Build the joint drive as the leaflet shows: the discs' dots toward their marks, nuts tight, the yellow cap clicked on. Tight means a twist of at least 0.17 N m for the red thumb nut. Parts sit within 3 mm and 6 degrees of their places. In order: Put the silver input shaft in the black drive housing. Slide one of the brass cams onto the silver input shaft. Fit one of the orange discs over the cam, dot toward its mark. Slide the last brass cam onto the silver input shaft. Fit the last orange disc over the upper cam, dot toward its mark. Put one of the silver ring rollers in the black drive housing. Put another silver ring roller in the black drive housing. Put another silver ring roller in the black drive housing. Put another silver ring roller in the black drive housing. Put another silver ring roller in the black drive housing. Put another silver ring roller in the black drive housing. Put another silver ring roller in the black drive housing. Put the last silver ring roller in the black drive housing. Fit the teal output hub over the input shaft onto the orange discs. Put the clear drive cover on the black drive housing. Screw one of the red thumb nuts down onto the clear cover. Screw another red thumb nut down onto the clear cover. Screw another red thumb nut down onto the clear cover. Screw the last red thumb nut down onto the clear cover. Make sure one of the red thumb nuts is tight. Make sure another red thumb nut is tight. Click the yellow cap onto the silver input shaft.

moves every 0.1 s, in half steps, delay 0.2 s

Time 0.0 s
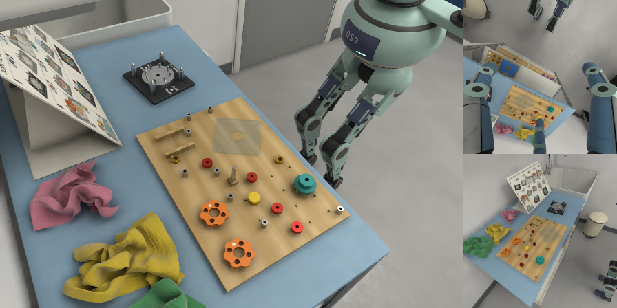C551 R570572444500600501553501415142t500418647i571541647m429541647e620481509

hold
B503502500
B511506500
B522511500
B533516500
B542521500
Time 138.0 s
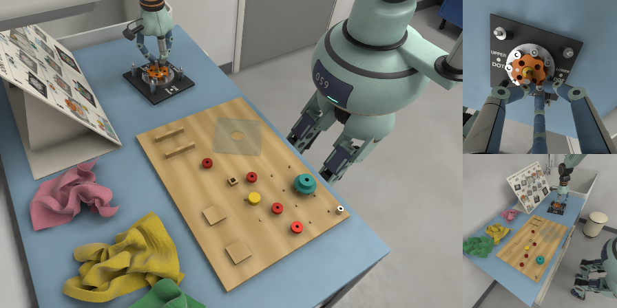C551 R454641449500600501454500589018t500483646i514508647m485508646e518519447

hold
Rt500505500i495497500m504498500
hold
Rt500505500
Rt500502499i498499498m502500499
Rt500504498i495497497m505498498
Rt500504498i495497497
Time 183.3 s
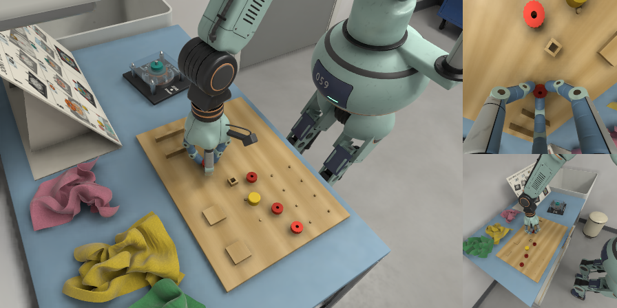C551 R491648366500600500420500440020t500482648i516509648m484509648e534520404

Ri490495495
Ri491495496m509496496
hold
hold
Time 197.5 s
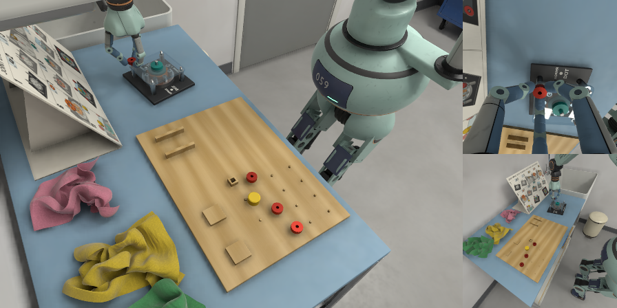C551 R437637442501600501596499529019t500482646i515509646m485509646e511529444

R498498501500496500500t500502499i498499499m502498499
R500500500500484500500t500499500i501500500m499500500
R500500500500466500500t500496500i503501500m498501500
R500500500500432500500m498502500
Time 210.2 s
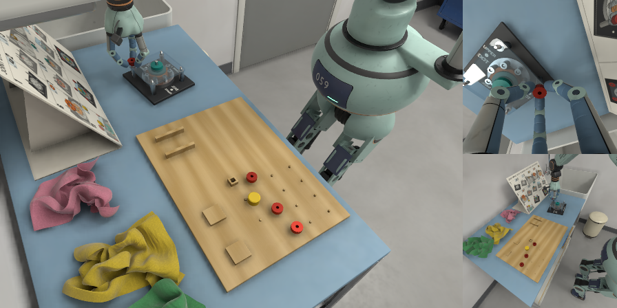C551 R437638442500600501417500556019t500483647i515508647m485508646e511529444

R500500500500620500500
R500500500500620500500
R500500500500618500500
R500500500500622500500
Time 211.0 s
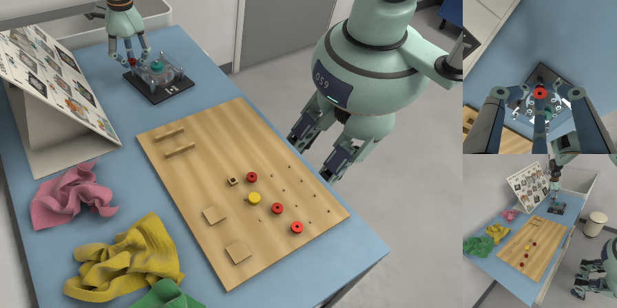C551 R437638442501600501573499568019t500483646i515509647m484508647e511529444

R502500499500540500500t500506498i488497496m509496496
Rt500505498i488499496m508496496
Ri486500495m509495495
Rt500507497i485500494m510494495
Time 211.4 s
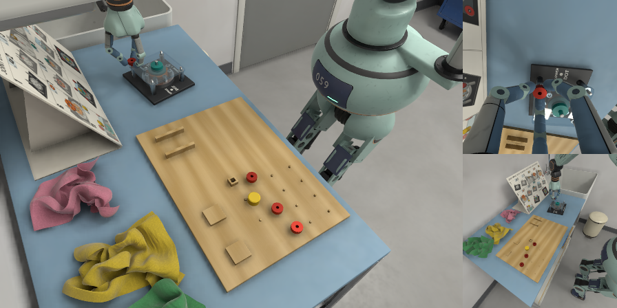C551 R437638442500600501595499530019t500483646i517506647m485509647e511529444

R500500500t500505498i488500496m508495496
Rt500502499i496500499m503498499
R502500499500496500500t500499500i501500500m499501500
R502500499500484500500t500496500i503502500m497502500
R500500500500466500500t500495500i504503500m496503500
R500500500500432500500
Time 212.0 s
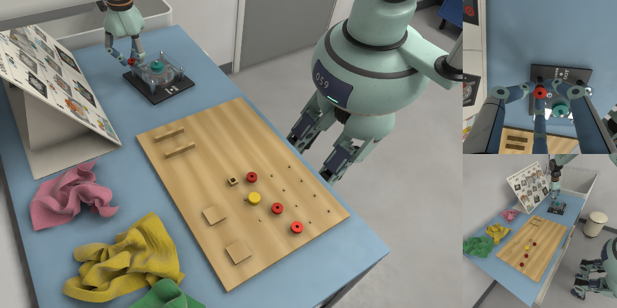C551 R437638442500600501595499531021t500482647i517506648m484510647e511529444

R500500500500398500500t500498500i503503500m498501500
R500500500499384498500i501503500
R500500500499380498500i500502499m500499500
R498500501498380501500
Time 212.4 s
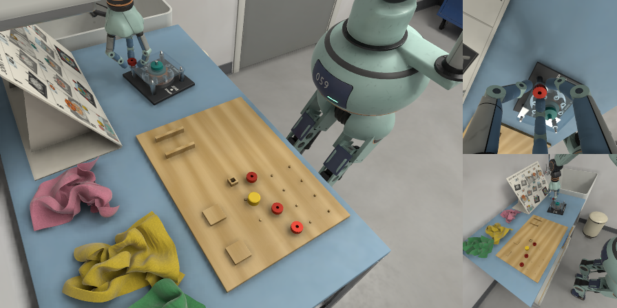C551 R437638442500600501570499572029t500477647i521508648m481512647e511529444

R498500501498380501500i499501499
R500500500500380500500
R500500500500380500500i499501500
R500500500500382500500
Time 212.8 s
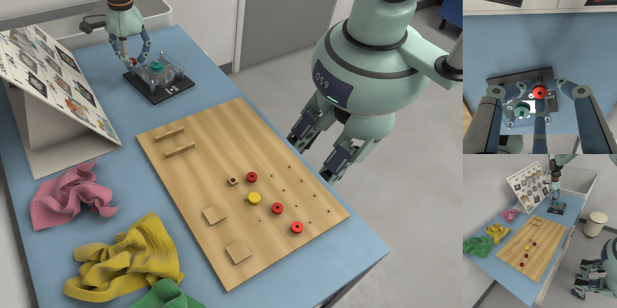C551 R437638442500600500487500599030t500477647i521510647m481511647e511529444

R500500500500380500500
R500500500500380500500
R500500500500380500500
R500500500500380500500
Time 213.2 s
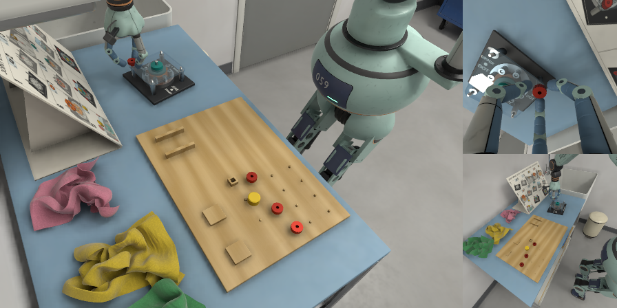C551 R437638442500600500415500552029t500477647i520511647m481511647e511529444

R500500500500380500500
R500500500500380500500
R500500500500380500500
R500500500500380500500
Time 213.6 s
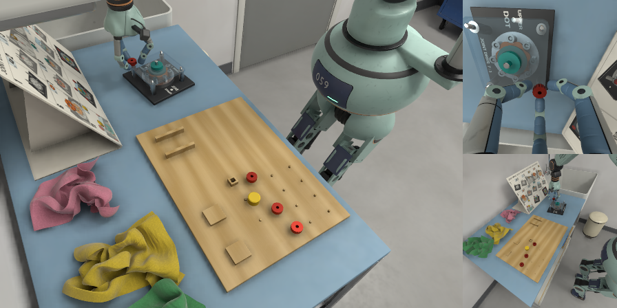C551 R437638442500600500406500465029t500477647i520511647m481511647e511529444

R500500500500382500500
R500500500500380500500
R500500500500382500500
R500500500501382502500
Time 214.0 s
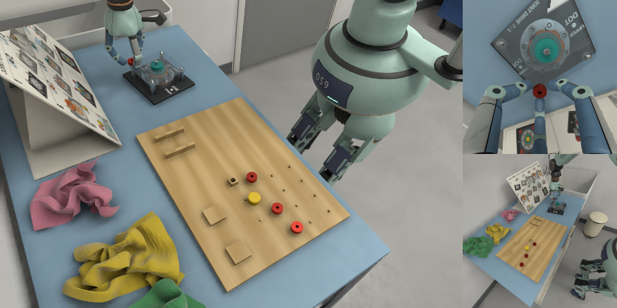C551 R437638442501600500469500405029t500477647i520511647m481511647e511529444

R500500500501380502500
R500500500500378500500
R500500500500386500500
R500500500500426500500
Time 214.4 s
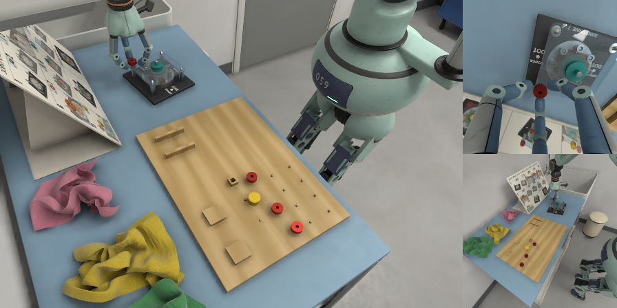C551 R437638442500600500554500416029t500477647i520511647m481511647e511529444

R500500500500466500500
hold
hold
Rt500505500i496498500m505497500
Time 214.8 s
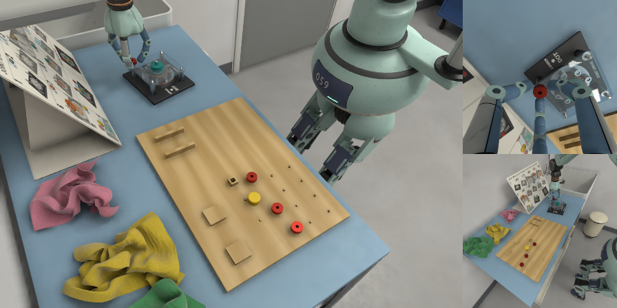C551 R437638442501600500591499459029t500477647i520511647m481511647e511529444

hold
Rt500505500i496498500
R500500500500504500500t500502500m501499500
R500500500500516500500t500505497i493496496m508495496
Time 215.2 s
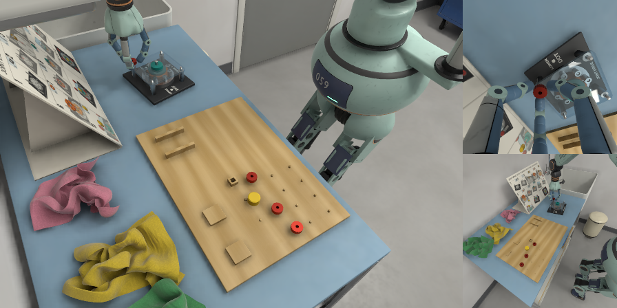C551 R437638442501600500591500459023t500481647i517510647m483510647e511529444

R500500500500534500500t500511494i486492492m515491491
R500500500500568500500t500516492i480489488m521488487
R501500502500600500500
R501498502500618500500t500516492i480489488m519488487
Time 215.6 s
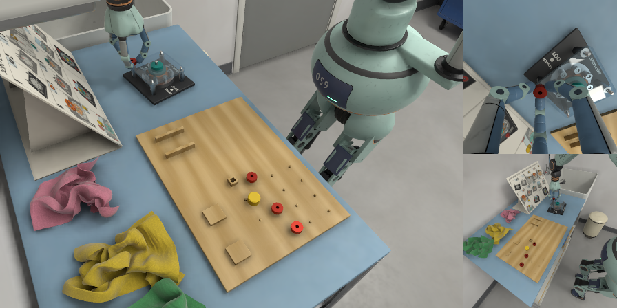C551 R437638442501600500585500448019t500483646i516509646m485509646e511529444

R501498502500620500500i479488487m520487487
R500498500500622500500
R502498499500620500500
R502498499500620500500
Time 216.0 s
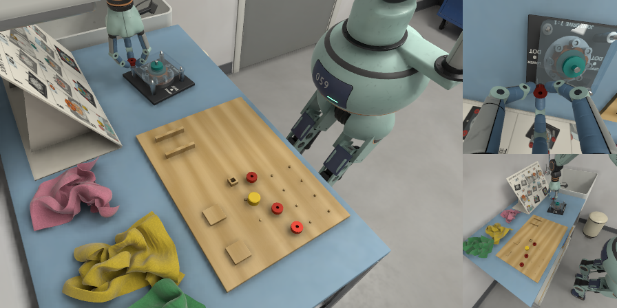C551 R437638442500600500521500402018t500484646i515509646m486509646e511529444

R500498500499620498500
R500498500499620498500
R500498500500620500500
R500498500500620500500
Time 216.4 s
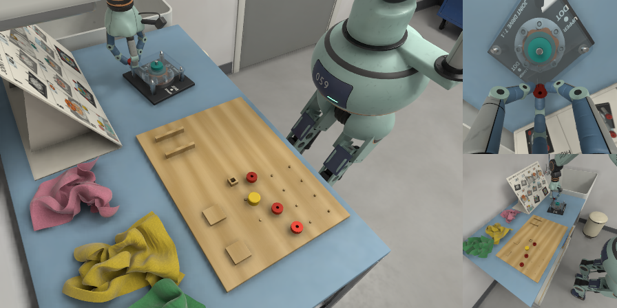C551 R437638442500600501436501423017t500483646i515509646m486508646e511529444

R500498500500620500500
R500498500500620500500
R499498498500620500500
R499498498501620502500
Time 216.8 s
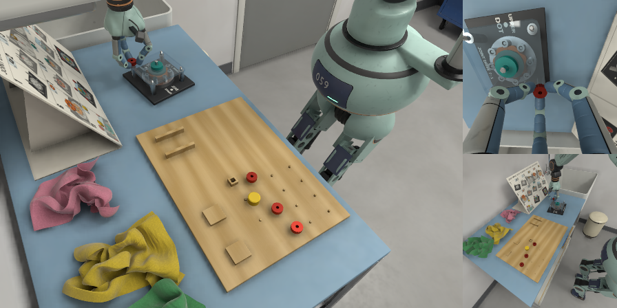C551 R437638442501600501400501501017t500483646i515509646m486508646e511529444

R500498500501614502500
R500498500500590500500t500514493i482494490m515485489
R500498500500566500500t500511495i484498493m510485492
R500498500500556500500t500512494i482499492m510483491
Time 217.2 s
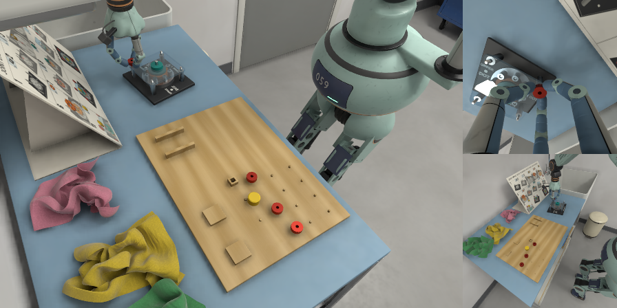C551 R437638442500600501438500578017t500483646i516505645m489511646e511529444

R500498500500552500500t500514493i480498491m512481490
R500498500500550500500t500516492i477498489m514479488
R500498500500552500500t500517491i476498488m515478487
R498498501501552502500m515478486
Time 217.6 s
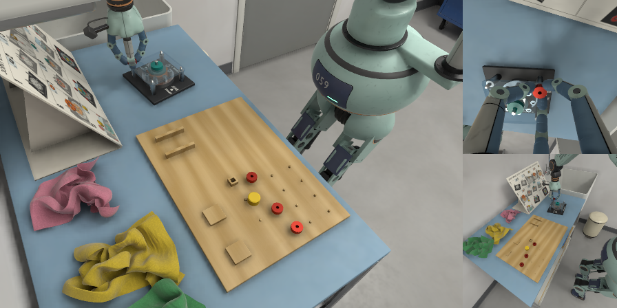C551 R437638442501600501478500597018t500483646i516504645m489512646e511529444

R498498501501550502500i474500487
R498498501500534500500
R499498503500516500500
R499498503i473501487
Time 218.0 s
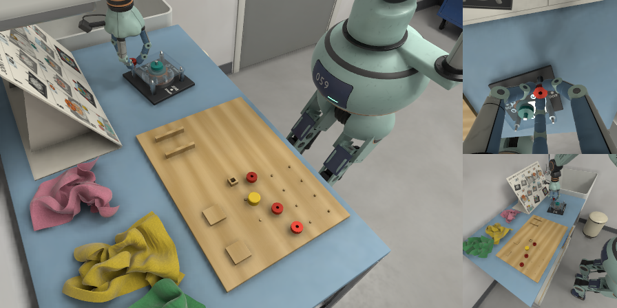C551 R437638441500600501515499599017t500484646i517504645m486509646e511529444

hold
Ri473503487m517480486
hold
R499498503500504500500
R499498503500516500500t501515492i472504487m516479486
R499498503500528500500
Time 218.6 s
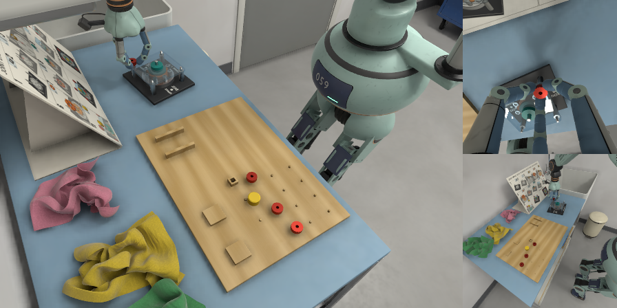C551 R437638441501600501521499598017t500484646i517504645m486509646e511529444

R499498503500522500500
hold
hold
Rt501515492i474505488m517478485
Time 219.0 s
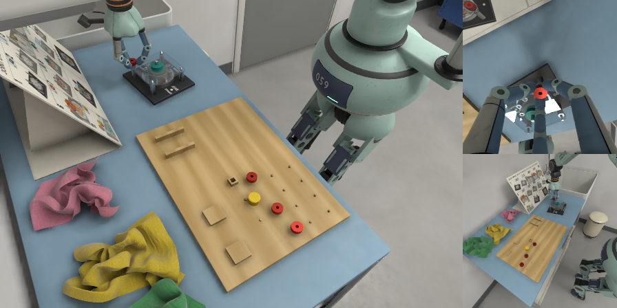C551 R437638441501600501534499594017t500484646i516504645m485509646e511530444

Rt501512494i480501491m516486489
Rt500504498i494500498m505494497
Rt500499500i501501500m499500500
Rt500497500i503502500m497501500
Rt500495500i504504500m496502500
Rt500493500i505507501m494502500
Ri504508501m496502500
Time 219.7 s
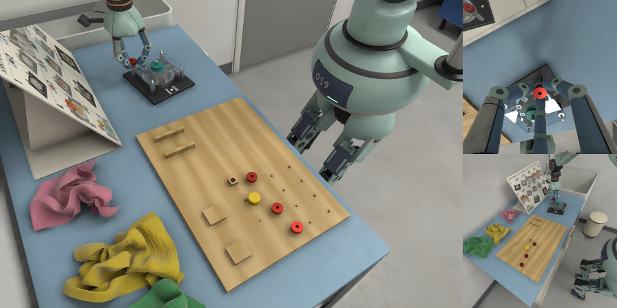C551 R437638442501600501535499594022t500482646i518503645m484511647e511530444

Ri502506501
hold
Rt500500501
hold
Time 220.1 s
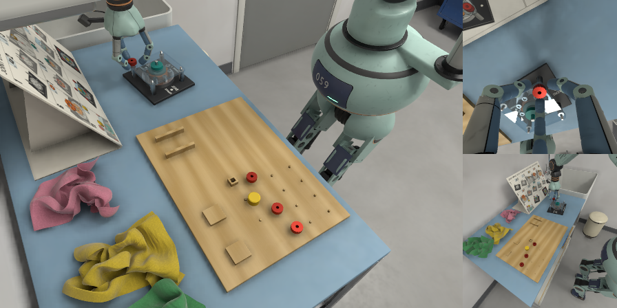C551 R437638442501600501535499594034t500475646i522511646m479513647e511529444

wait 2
R500482500t500499500i501501500m499500500
R504466495500498500500
R526464473500482500500
R549474447500464500500
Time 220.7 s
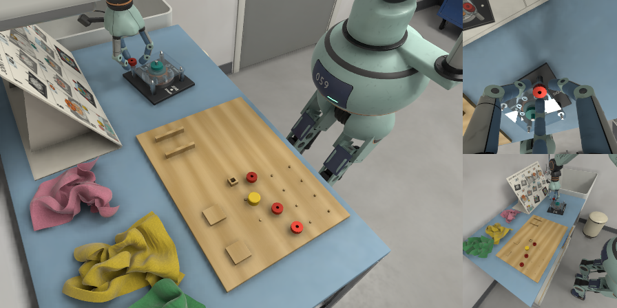C551 R437636442501600501535499594034t500475647i522512646m478513647e511529444

R565488430500452500500
R573502423500446500500
R575510420500444500500
R575512420500444500500
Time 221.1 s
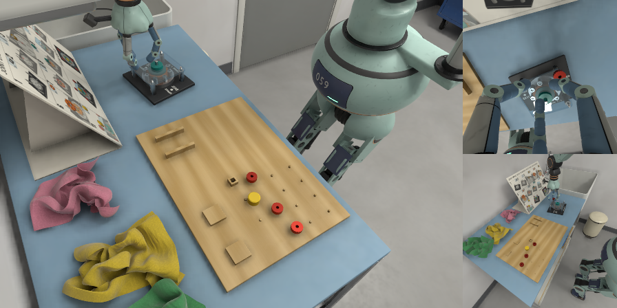C551 R446631432500600501512499599036t500474647i523513646m478513647e518519440

R574510418499444498500
R574510418499442498500
R575512420499442498500
R577512419499444498500
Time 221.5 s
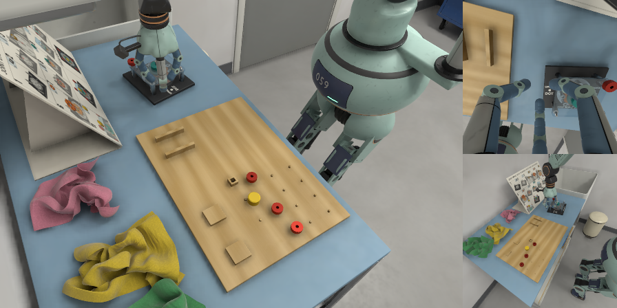C551 R463633414500600501470499595036t500474647i523513646m478513647e526512431

R575510420499444498500
R574510418500444500500
R576510417499444498500
R576510417499444498500
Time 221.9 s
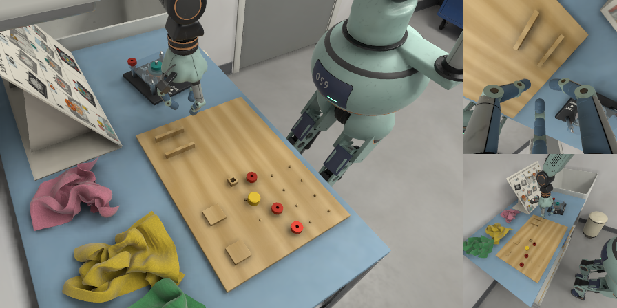C551 R479635397500600501433499574036t500474647i523513646m478513647e533509422

R577512419499442498500
R575512420497442499500
R575510420499444498500
R574510421500446500500
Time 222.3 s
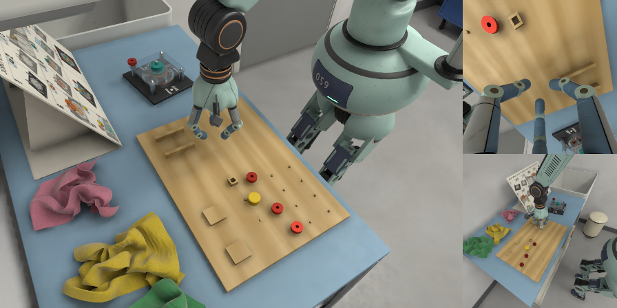C551 R496638379500600501408499539036t500474647i523513646m478513647e540508413

R563512431500452500500
R553514445499462498500
R533516464499476498500
R516516483497488499500
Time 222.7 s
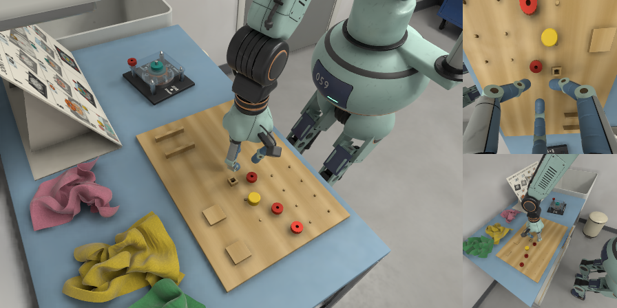C551 R511640362499600501400499500036t500474647i523513646m478513647e546510404

R503510494497496499500
hold
R500500500500500500500
hold
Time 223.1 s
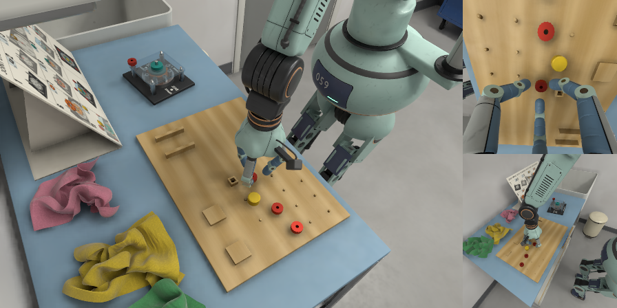C551 R516643357500600500401500488036t500474647i523513646m478513647e547512401

hold
R498510501
R497522499
R496524500
R496518500
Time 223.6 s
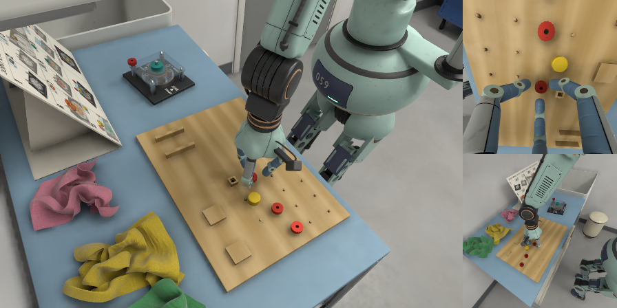C551 R516645357500600500401500488036t500474647i523513646m478513647e547512400

R498510501
hold
hold
Rt500512500i490494500m510494500
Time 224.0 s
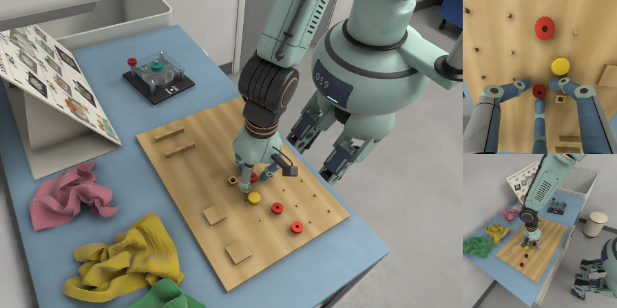C551 R515648357500600500401500488036t500474647i523513646m478513647e546515399

hold
Rt500511500i490494500m510494500
Rt500503498i496498498m505497498
Rt500506496i492496495m509495495
Rt500507495i490495493m510494493
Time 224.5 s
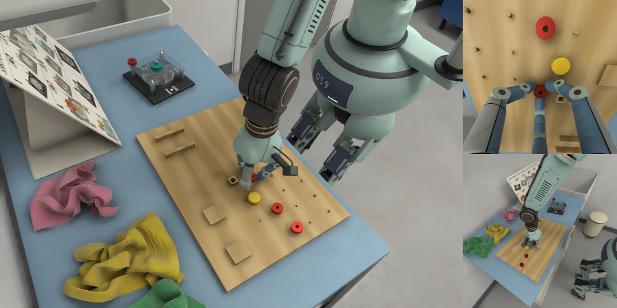C551 R515648357500600500401500488020t500483648i516509648m484509648e546515399

Ri491495495m509495495
hold
Rt500507497
hold
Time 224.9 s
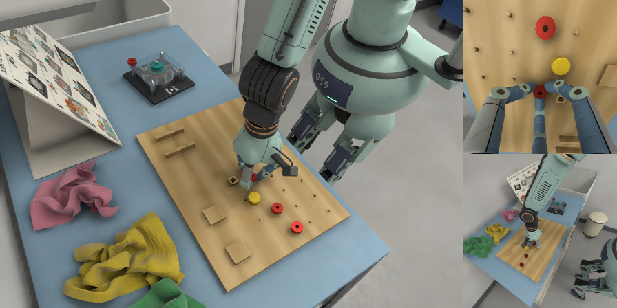C551 R515648357500600500401500488019t500483646i515509646m485509646e546515399

hold
R498484501
R495468507500494500500
R483462532500476500500
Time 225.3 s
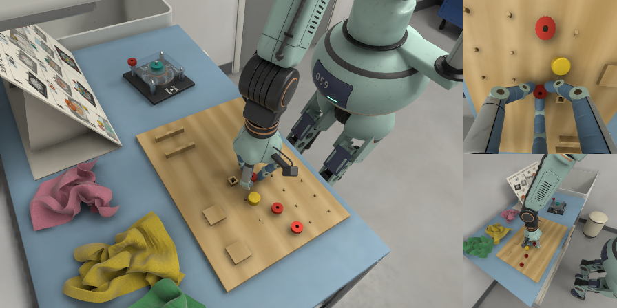C551 R515648357500600500401500488019t500483646i515508646m485509646e546515399

R467468558500458500500
R452476577500444500500
R447484584500436500500
R444488588501432502500
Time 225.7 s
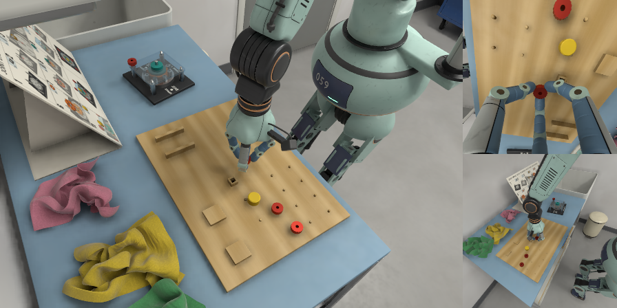C551 R510640366500600500406500466019t500483646i515508646m485509646e546509405

R445488590501432502500
R445490590503432501500
R445490590503432501500
R445490590502432499500
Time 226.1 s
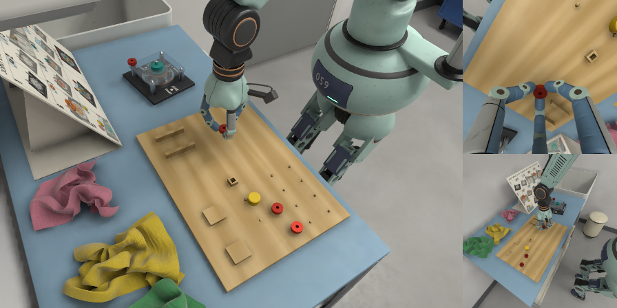C551 R498637385500600499434499425019t500483646i515508646m485509646e542506416

R445488590500430500500
R445488590501432502500
R444488591501432502500m509494495
R445490590503432501500
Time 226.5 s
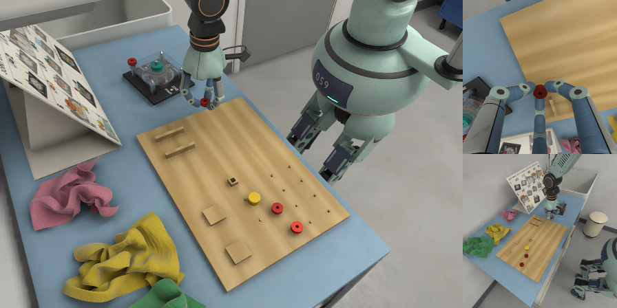C551 R486635405501600499479499402019t500483646i515508646m485509646e537504425

R445490590503430501500
R444490588501432502500
R445490590501432502500
R445488590503432501500
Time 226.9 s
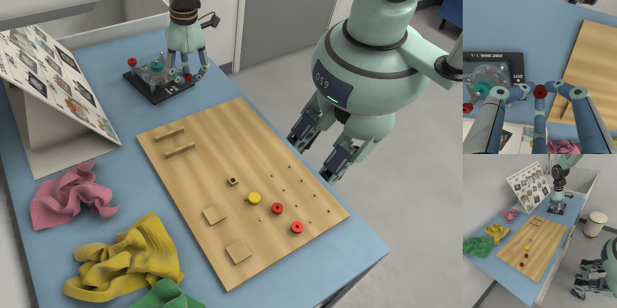C551 R474633424501600499530499405019t500483646i515508646m485508646e532505435

R445488590503432501500
R446490587501432502500
R449494583501436502500
R458506567503448501500
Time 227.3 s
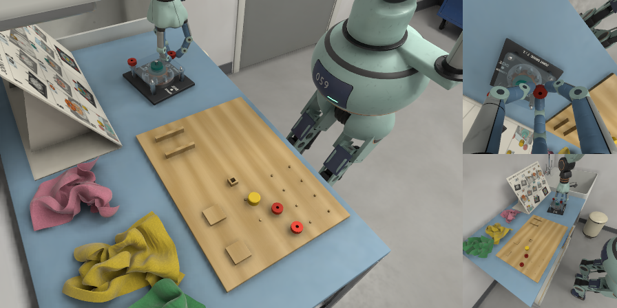C551 R462630444501600500572499431019t500483646i515508646m485508646e527508444

R471520547503462501500
R484526526501478502500
R494524510
hold
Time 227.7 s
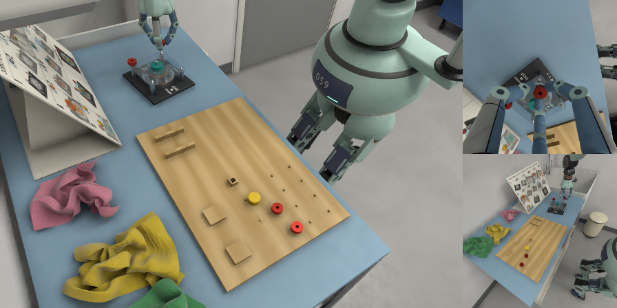C551 R454633457501600500592499460019t500483646i515508646m485508646e521514451

R500504500
hold
hold
R501502497
R501506497
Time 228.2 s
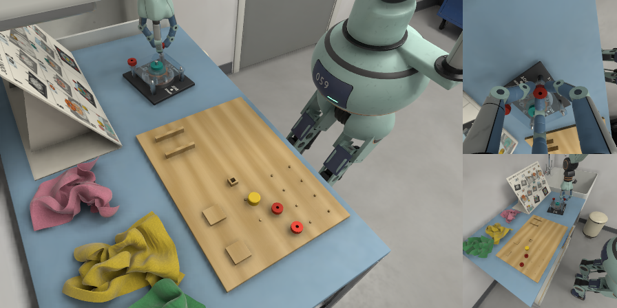C551 R454635457500600500592500461019t500483646i515508646m485508646e520515451

R501510497
R500510500
R500506500
hold
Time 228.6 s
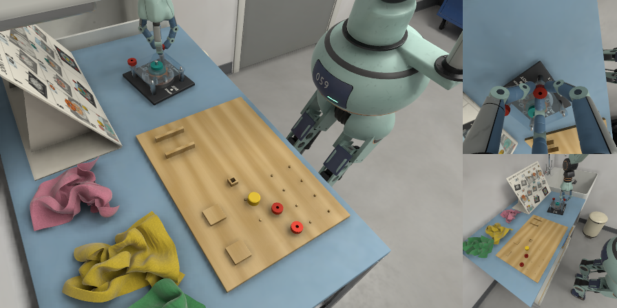C551 R454636457500600500592500461019t500483646i515508646m485508646e519516451

hold
R500502500500518500500
R500502500500542500500
R502500499500576500500
